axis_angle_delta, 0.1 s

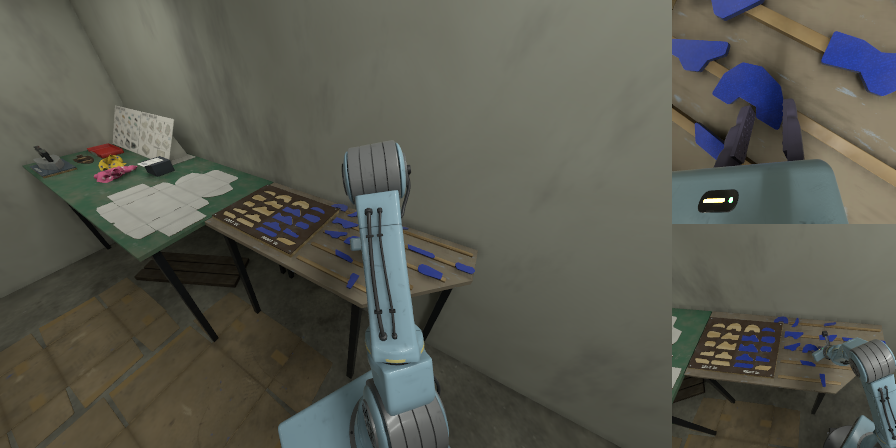R 531 -239 32, 67 -22 -71, -31 -95 0, 34. Head -26 38. Camera 18 147 620, 71 -35 -62, -44 -90 0

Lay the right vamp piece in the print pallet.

position: 1.1 0.8 2.5; rotation: -0.42 0.12 0.90 7.0; gripper: 3.1
